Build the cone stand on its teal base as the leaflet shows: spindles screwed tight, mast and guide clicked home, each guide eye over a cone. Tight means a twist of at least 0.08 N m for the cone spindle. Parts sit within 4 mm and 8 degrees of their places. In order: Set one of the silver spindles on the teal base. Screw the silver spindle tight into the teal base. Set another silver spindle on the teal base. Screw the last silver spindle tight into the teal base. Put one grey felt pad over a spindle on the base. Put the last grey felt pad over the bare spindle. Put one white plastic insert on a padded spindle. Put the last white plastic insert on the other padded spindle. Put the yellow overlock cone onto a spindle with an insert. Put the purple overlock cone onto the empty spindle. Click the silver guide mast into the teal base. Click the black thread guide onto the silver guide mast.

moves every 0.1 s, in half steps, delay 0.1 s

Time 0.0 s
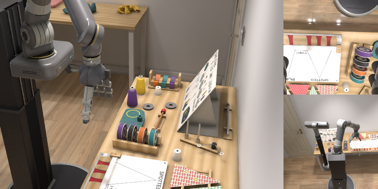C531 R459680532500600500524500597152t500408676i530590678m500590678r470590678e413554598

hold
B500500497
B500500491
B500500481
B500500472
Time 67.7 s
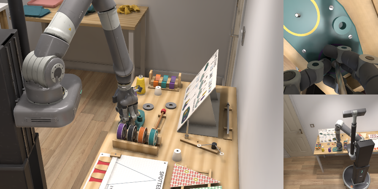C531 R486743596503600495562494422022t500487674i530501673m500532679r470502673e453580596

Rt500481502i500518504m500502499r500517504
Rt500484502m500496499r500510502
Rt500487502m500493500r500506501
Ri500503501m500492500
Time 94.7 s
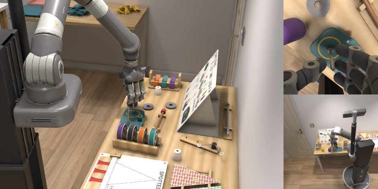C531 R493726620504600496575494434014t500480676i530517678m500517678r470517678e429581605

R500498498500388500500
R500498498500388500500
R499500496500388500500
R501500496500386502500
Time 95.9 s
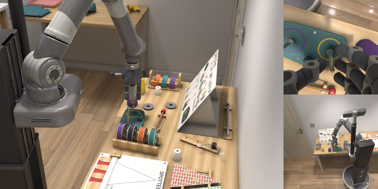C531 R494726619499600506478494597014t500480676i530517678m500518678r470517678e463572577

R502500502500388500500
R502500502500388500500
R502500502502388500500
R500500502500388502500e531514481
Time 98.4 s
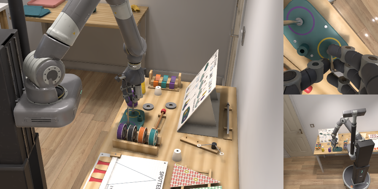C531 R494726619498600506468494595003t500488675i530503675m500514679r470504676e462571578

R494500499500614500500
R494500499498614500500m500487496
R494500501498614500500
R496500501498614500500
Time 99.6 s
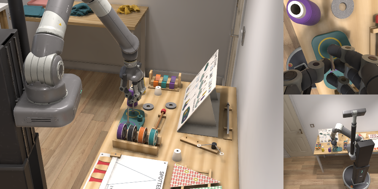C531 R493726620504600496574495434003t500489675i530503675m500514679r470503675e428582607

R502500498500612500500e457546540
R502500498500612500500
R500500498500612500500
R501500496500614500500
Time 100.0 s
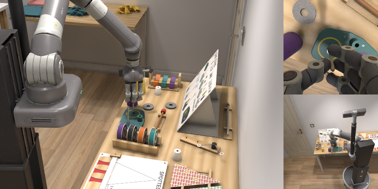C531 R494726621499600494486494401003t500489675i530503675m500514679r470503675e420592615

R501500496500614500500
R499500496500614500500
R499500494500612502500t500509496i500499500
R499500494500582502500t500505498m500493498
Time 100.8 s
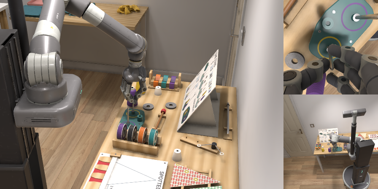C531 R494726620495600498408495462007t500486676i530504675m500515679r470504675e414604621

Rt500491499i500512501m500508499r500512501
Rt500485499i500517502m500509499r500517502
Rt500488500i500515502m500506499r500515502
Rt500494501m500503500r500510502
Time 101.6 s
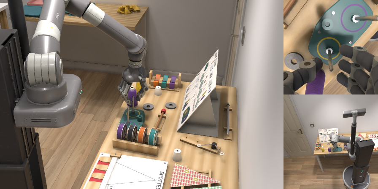C531 R494726620495600498409494459029t500473676i530524678m500525678r470524678e414604621

R500504500500428500500e511480492
R498504500500402500500
R498506502500396500500
R498510502500396500500
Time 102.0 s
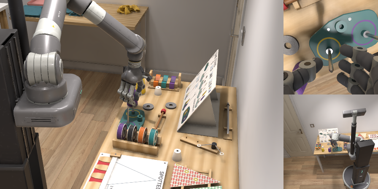C531 R494727620498600495460494408029t500473676i530524678m500525678r470524678e418597618

R498512502500394500500
R498514500500396500500
R498516500500396500500
R498518500500396500500
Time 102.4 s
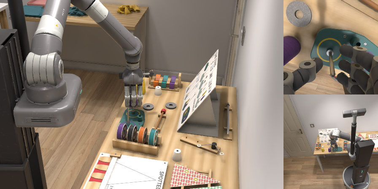C531 R493731620502600494539494408029t500473676i530524678m500525678r470524678e425590613

R496518499500396500500e538474476
R496520497500394500500e543476472
R498520498502396500500e554476468
R498520498502396500500e560478465
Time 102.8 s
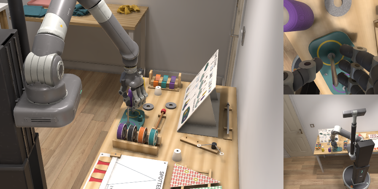C531 R493735620505600497590494456029t500473676i530524678m500525678r470524678e435585607

R499520496500396500500e565480464
R498518498500396500500e567486460
R498518498500396500500e569490458
R501516496500396500500e567494460
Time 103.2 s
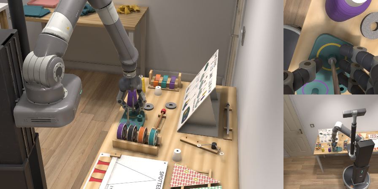C531 R493739620506600502594494535029t500473676i530524678m500525678r470524678e450582599

R501514494502396502500e565498460
R501514496502396502500e561502459
R501512496500396500500e557504460
R503508496500396500500e550504463
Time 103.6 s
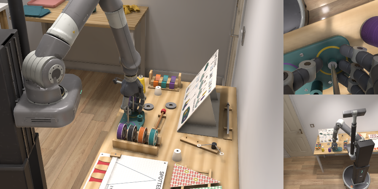C531 R493742619503600505539494592028t500473676i530524678m500525678r470524678e463582590

R503504496500396500500
R503504496500424500500
R502504498500468502500t500499500
hold
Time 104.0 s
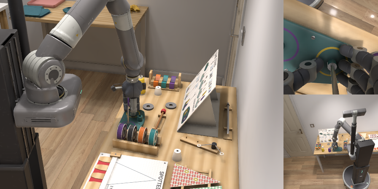C531 R493743619499600506485494599027t500475675i530524678m500525678r470524678e470583585

Rt500498501
Ri500498500m500499500r500499500
Rt500504501i500494500m500495500r500495500
hold
Rt500504500i500494500m500495500r500495500
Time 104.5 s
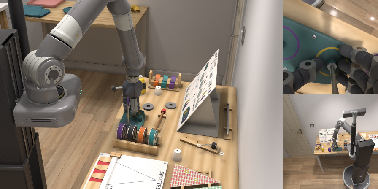C531 R493743619499600505485495599024t500475676i530521678m500523678r470522678e470583585

Rt500505500i500494500m500498500r500495500
Rt500505500i500494500m500499500r500495500
Rt500505500i500494500r500495500
Rt500505500i500494500r500495500
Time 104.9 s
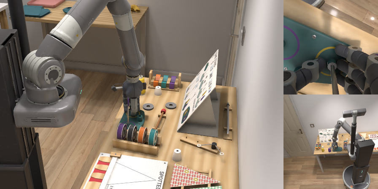C531 R493743619499600505485494599017t500481676i530513679m500521679r470515678e470583585

Rt500505500i500494500r500495500
Rt500505500i500495499r500495500
Rt500500501r500495500
Rt500501499m500498499r500500499
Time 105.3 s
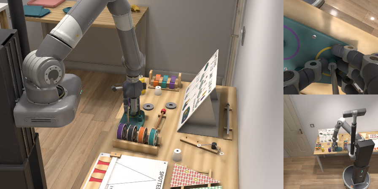C531 R493743619499600505485494599014t500484676i530508678m500521679r470510678e470583585

Rt500512494i500494497m500491497r500495497
Rt500523489i500488495m500486495r500490495
Rt500528485i500486493m500483494r500487494
R498502502502530500500i500490495m500482493
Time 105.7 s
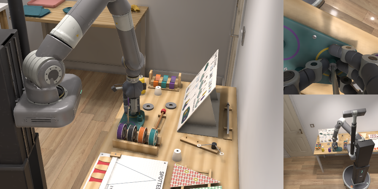C531 R493743618499600505485494599010t500488674i530498674m500521678r470501674e470583585

R497502506500572500500t500524487m500480493
R497500508500598500500i500498500m500478493
R496500510500608498500t500522488m500477492r500499500
R498500510498608498500
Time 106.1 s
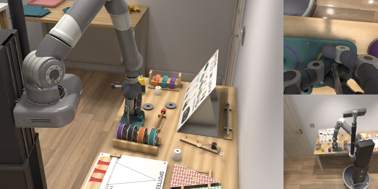C531 R492743618502600506538494592010t500490674i530493671m500523679r470496671e463582590

R503500509498608500500i500499500
R509500506500608500500
R512500502500608498500t500519490m500476491r500499500
R513500496498582498500
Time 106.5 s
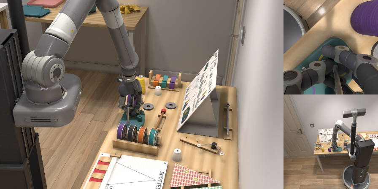C531 R491743621505600503592494538005t500493672i530492671m500521678r470496671e451584600

R512500488498540500500t500519489i500499500m500481493
hold
hold
R500500498500500500500 B500500500
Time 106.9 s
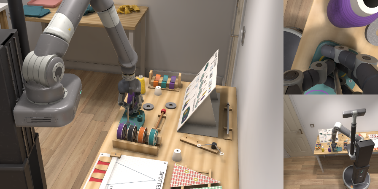C531 R491743622505600502599495514002t500496671i530491671m500520678r470495671e449585602

R503500496
Rt500515492i500499500m500482494r500498500
Rt500509496i500501500m500484494
hold
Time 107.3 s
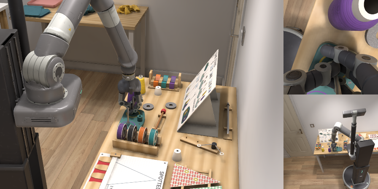C531 R491743623505600502599495516000t500505666i530491671m500517678r470494672e449585602

R500500498500500500500t500509496m500482494r500498500
Rt500509495
Rt500507495i500496500m500483494
Rt500507494i500496499r500498499
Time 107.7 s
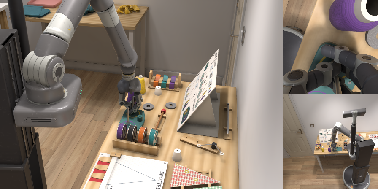C531 R491743623505600502598495517000t500507667i530492671m500517679r470493672e449585602

R500500500500500500500
Rt500506494m500484493
Rt500505494
Rm500484494
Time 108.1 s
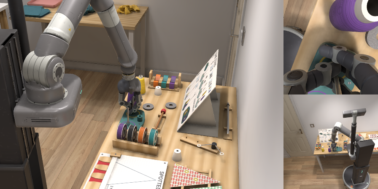C531 R491743623505600502598495517000t500504666i530488671m500518679r470492671e449585602

Rr500498500
Rt500500497i500507503m500490496r500505502
Rt500483503i500522506m500502500r500520506
Rt500466507i500532507m500513502r500527506
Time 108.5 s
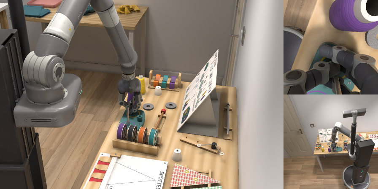C531 R491743623505600502598495517000t500504665i530491672m500516679r470493672e449585602

Rt500465509i500525505m500514502r500524505
Rt500476505i500519502m500511500r500524505
Rt500489503m500504499r500529506
Rt500497502m500499499r500532506
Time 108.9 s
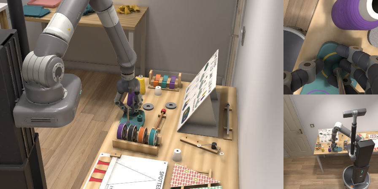C531 R490743623505600502599495516035t500471673i530521678m500529680r470507673e448585602

Rt500501501r500534506
Rt500502501m500497499r500525503
Rr500499500
Rt500502501r500487499
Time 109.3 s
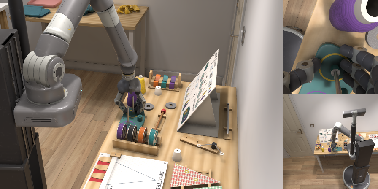C531 R491743623505600502598495517033t500471675i530524678m500527679r470540679e448585602

Rt500502501m500498500r500485499
Rt500502501
Rt500502501r500496500
Rt500503500r500498500
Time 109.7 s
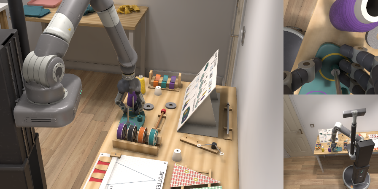C531 R491743623505600502598495517030t500472676i530524678m500526679r470526678e448585602

Rt500503500m500499499
hold
hold
R508474487
R514446476
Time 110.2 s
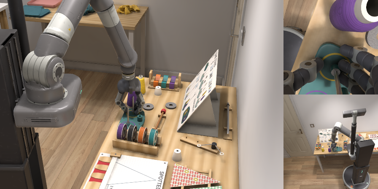C531 R491740622505600502598495517026t500475676i530524678m500524678r470525678e448583601

R509422481t500499500
R501410492t500495500i500504500m500504500r500503500
R500414502t500486500i500512500m500512500r500512500
R503426505t500479500i500519500m500520500r500519500
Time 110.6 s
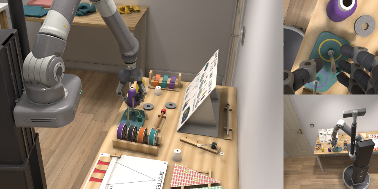C531 R492722620505600503598494517034t500471676i530528678m500528678r470528678e440571592

R518434513498494502500i500516500
R534444526498486502500m500510500r500510500
R554462543497480504500
R568480553497476506500t500498500
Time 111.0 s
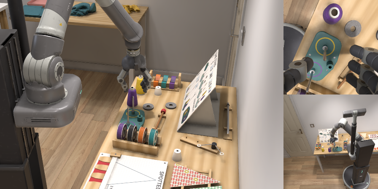C531 R502709627503600502596497528067t500454676i530544678m500544678r470544678e439569590

R568512553497476504500
R560540546498478502500
R543562535500484502500e546562544
R531574523500490502500e540562539
